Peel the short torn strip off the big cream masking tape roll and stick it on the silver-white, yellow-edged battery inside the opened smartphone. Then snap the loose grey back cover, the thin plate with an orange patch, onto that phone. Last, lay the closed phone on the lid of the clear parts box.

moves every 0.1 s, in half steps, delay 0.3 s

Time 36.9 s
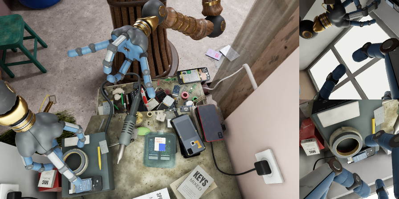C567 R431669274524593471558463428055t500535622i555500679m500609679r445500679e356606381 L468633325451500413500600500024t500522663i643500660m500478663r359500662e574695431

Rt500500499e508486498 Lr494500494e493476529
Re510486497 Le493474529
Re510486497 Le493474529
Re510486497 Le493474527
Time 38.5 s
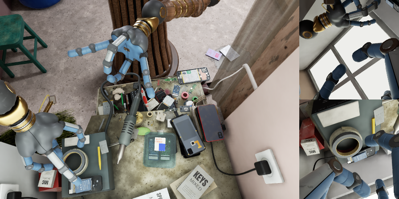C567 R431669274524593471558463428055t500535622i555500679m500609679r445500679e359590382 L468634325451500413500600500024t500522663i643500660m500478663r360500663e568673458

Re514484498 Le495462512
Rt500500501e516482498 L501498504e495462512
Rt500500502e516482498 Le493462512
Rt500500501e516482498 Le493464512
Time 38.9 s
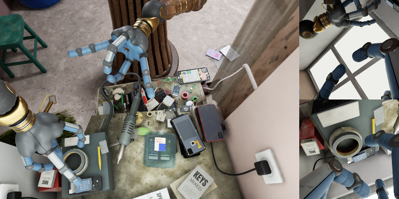C567 R431669274524593471558463428055t500535621i555500679m500609679r445500679e361586383 L468633324451500413500600500024t500522663i643500660m500478663r360500663e567665463

Rt500500499e514484498 Le494468508
Re514488496 L503498503e495474505
Re512490497 Le497478503
Re512492497 Le496480501
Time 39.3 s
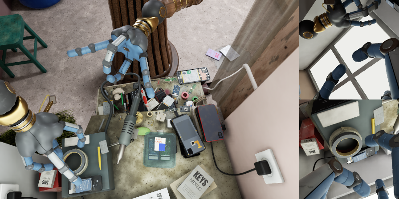C567 R431669274524593471558463428055t500535623i555500679m500609679r445500679e363582383 L468633325451500413500600500024t500522663i643500660m500478663r360500663e565657467

Re512494497 Le494484502
R503496503t500500502e512494497 Le496486501
R503494503t500500501e510496497
Re510500497
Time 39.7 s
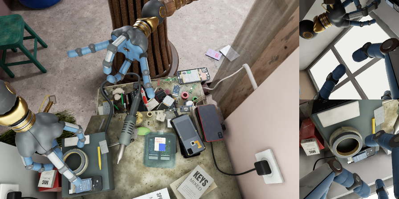C567 R431669274524593471558463428055t500535621i555500679m500609679r445500679e364579383 L468633324451500413500600500024t500522663i643500660m500478663r360500663e564652468

Rt500500499
hold
hold
hold
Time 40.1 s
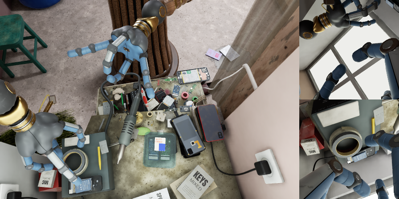C567 R431669274524593471558463428055t500535623i555500679m500609679r445500679e365578383 L468633324451500413500600500024t500522663i643500660m500478663r360500663e564650469

Rt500500502
Rt500500501
R502498501t500500499
R504508499
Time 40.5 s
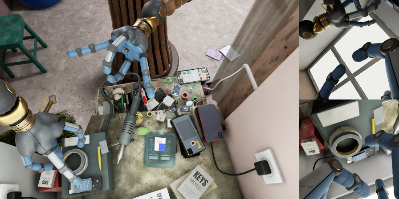C567 R431669274524593471558463428055t500535622i555500679m500609679r445500679e365578383 L468633324451500413500600500024t500522663i643500660m500478663r360500663e564650469

R507520496
R508534492498500501500
R509544489e538520486
R509542489t500500502
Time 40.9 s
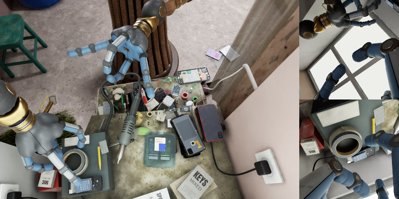C567 R431670274524593471558463428055t500535622i555500679m500609679r445500679e365578383 L468633324451500413500600500024t500522663i643500660m500478663r360500663e564650469

R507534494t500500501
R504526501t500499500
R501518504
R501510502t500500499
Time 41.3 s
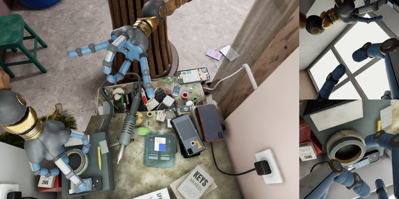C567 R433679271524593471558463428055t500535622i555500679m500609679r445500679e372582381 L468633324451500413500600500024t500522663i643500660m500478663r360500663e564649469

R501506502
R503502503
Rt500500502 L503498503
Rt500500501
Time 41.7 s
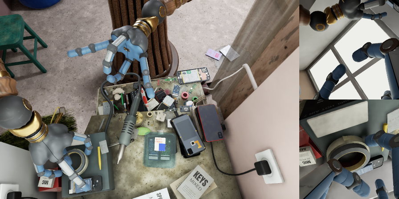C567 R433684270524593471558462428056t500534622i555500679m500609679r445500679e374585381 L468633324451500413500600500024t500522663i643500660m500478663r360500663e564649469

Rt500500499
Rt500500499i493500501r507500501
hold
Ri493500500r508500500
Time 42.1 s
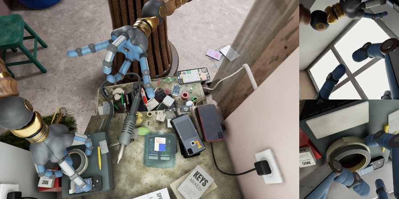C567 R433685270524593471558462428055t500535623i555500679m500609679r445500679e374586381 L468633324451500413500600500024t500522663i643500660m500478663r360500663e564649469

Ri491500499r509500499
Rt500500502i491500499r511500498
Rt500500501r512500497
Rt500500499r512500497
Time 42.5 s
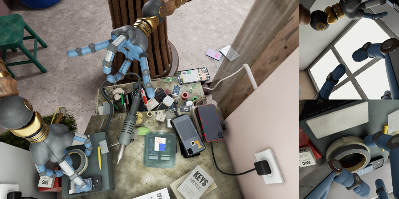C567 R433685271524593471558462428055t500535622i552500680m500609679r448500680e374586381 L468633324451500413500600500024t500522663i643500660m500478663r360500663e564649469

hold
Rr512499497
hold
hold
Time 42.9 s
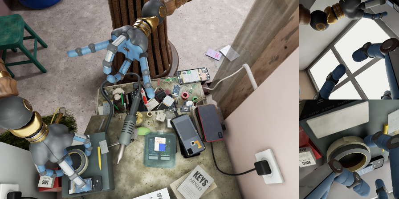C567 R433685270524593471558462428055t500535623i553500681m500609679r450500680e374586381 L468633324451500413500600500024t500522663i643500660m500478663r360500663e564649469

hold
hold
R503498503
R503496503
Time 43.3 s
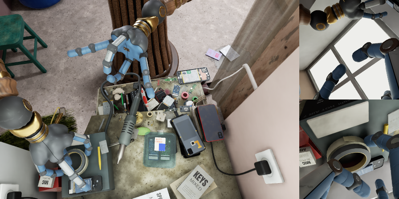C567 R433684270524593471558462428055t500535622i553500681m500609679r450500680e374586381 L468633324451500413500600500024t500522663i643500660m500478663r360500663e564649469

R503494503
hold
R501490502
R501484502
R501478504
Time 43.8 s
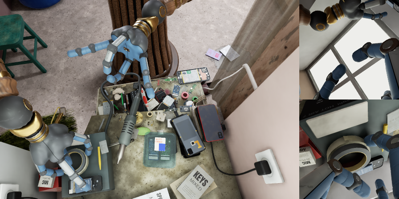C567 R433684271524593471558462428055t500535622i553500681m500609679r451499680e374585381 L468633324451500413500600500024t500522663i643500660m500478663r360500663e564649469

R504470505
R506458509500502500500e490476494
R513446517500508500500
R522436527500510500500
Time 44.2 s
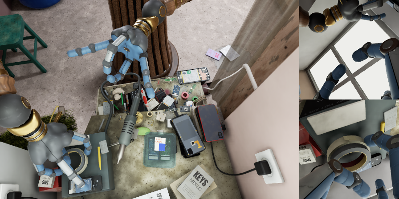C567 R433681271523593471558462428055t500535622i553500681m500609679r451499680e373584381 L468633324451500413500600500024t500522663i643500660m500478663r360500663e564649469

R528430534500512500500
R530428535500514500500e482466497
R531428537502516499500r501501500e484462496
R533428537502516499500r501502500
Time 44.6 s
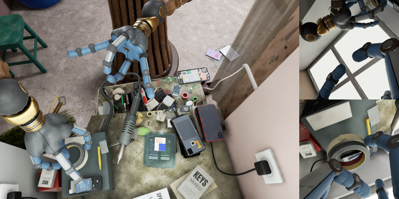C567 R436669275522592469554462425055t500535622i553500681m500609679r452499680e367579382 L468633324451500413500600500024t500522663i643500660m500478663r360500663e564649469

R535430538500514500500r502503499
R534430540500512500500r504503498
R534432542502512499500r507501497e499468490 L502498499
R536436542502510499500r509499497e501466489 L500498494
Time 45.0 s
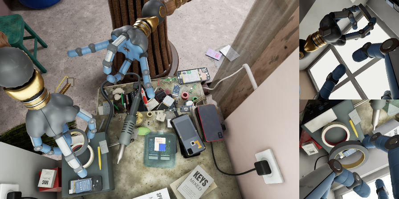C567 R443653282518592466544462419055t500535622i549500680m500609679r453500680e362571383 L468633324451500413500600500024t500522663i643500660m500478663r360500663e564649469

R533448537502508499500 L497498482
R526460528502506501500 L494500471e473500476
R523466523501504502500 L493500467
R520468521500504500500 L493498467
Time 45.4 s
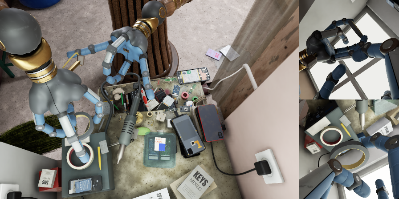C567 R450639291515592465537462415055t500535622i549500680m500609679r454502678e359564382 L468633323451500413500600500024t500522663i643500660m500478663r360500663e563649468

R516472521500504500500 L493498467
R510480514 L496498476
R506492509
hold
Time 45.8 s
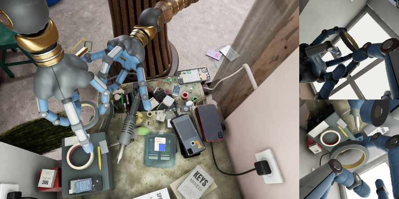C567 R454632295513593464533462414055t500535622i550500680m500609679r454501678e360561381 L465633314451500413500600500024t500522663i643500660m500478663r360500663e559649462

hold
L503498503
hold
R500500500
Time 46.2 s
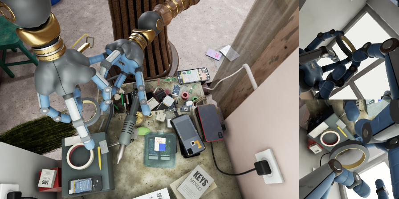C567 R455631297513593464533462414055t500534622i550500680m500609679r454501678e360560381 L465633312451500413500600500024t500522663i643500660m500478663r360500663e558648459

R495512495500498500500
R488528487502494499500
R479550475502488499500e504518501
R470568465500482500500
R464580460501478502500
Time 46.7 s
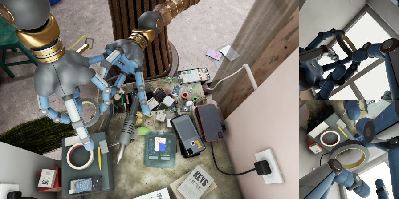C567 R455632296513593465534462414055t500535622i550500680m500609679r454501678e360560381 L465633312451500413500600500024t500522663i643500660m500478663r360500663e558648459

R464584458501478502500
R466586460500478500500e522542498
R467586461498476501500e526540497
R470584465498476501500e532542495
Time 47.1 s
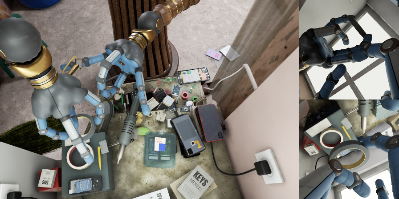C567 R448647288517593468545464418055t500535622i550500680m500609679r454501678e361566382 L465633312451500413500600500024t500522663i643500660m500478663r360500663e558649459

R475578470498480501500e538542494
R482568480498486501500e536538494
R491554490498492501500e530532496
R497536497e524522496
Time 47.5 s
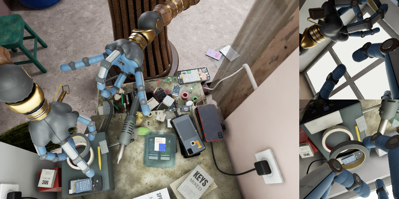C567 R440666279522594473559465427055t500535622i550500680m500609679r454501678e366575381 L465633312451500413500600500024t500522663i643500660m500478663r360500663e558649459

R501522502
R503510503
R503506503
Rt500500502r501498501
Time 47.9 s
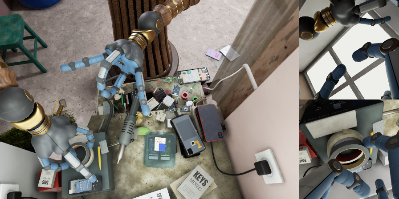C567 R437679275524593474564464432055t500535622i550500680m500609679r454501678e371582381 L465633312451500413500600500024t500522663i643500660m500478663r360500663e558649459

R503500503t500500501r502497501
Rt500500499r503497501
Rr506498499
Ri508500500r494499500
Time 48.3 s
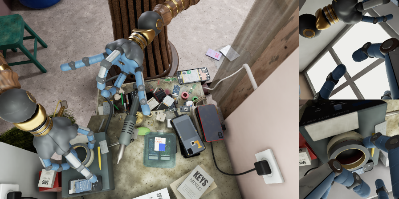C567 R437681276524593474564464432055t500535622i549501680m500609679r454501679e372583381 L465633312451500413500600500024t500522663i643500660m500478663r360500663e558648459

hold
Ri508500500r494501499
Rt500500502i506500500r493502499
Rt500500501i502500499r496502499
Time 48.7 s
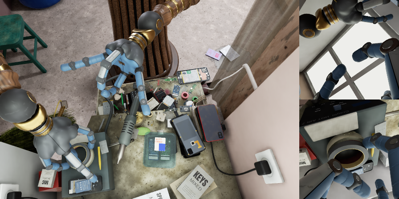C567 R437681276524593474564464432055t500535621i549501680m500609679r452498680e372583381 L465633312451500413500600500024t500522663i643500660m500478663r360500663e558648459

hold
Rt500500499i499499499
hold
Rr499500500
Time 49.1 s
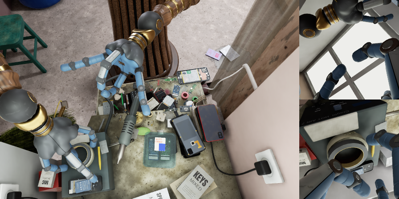C567 R438681275524593474564464432055t500535623i558501680m500609679r444499679e372583381 L465633312451500413500600500024t500522663i643500660m500478663r360500663e558648459

hold
Rt500500502
Rt500500501
Rt500500499
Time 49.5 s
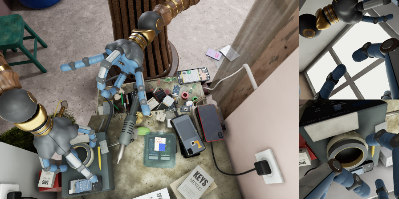C567 R437681275524593473564464432055t500535622i557500679m500609679r443500679e372583381 L465633312451500413500600500024t500522663i643500660m500478663r360500663e558648459

hold
R501500504
R501504504
R503510503
R503514503t500500502
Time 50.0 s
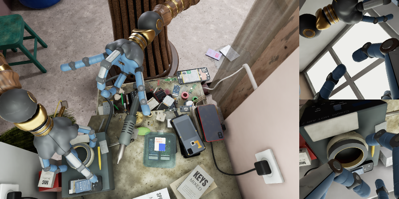C567 R438681276524593473564464432055t500535622i557500679m500609679r443500679e372583381 L465633312451500413500600500024t500522663i643500660m500478663r360500663e558648459

R501510504t500500501
R501504502
R501500502t500500499
hold
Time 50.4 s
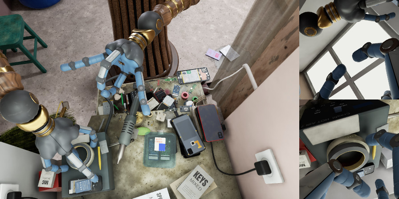C567 R438684276524593474564464432055t500535622i557500679m500609679r443500679e373584381 L465633312451500413500600500024t500522663i643500660m500478663r360500663e558648459

R501498504
Ri501500500
Rt500500502r507500501
Rt500500501i494500502
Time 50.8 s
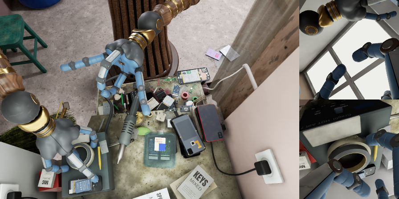C567 R438685276524593474564464432055t500535622i557500679m500609679r443500679e373585382 L465633312451500413500600500024t500522663i643500660m500478663r360500663e558648459

Rt500500499i494500502r507501501
Ri495500501r509500500
Rr510500499
Rr510500498
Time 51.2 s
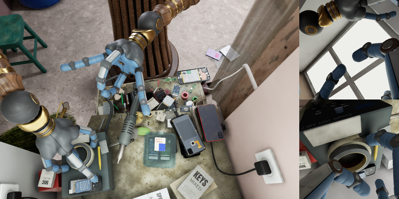C567 R437685276524593473564464432055t500535623i557500679m500609679r445500680e373585382 L465633312451500413500600500024t500522663i643500660m500478663r360500663e558648459

Rr508500498
Rt500500502
Rt500500501
hold
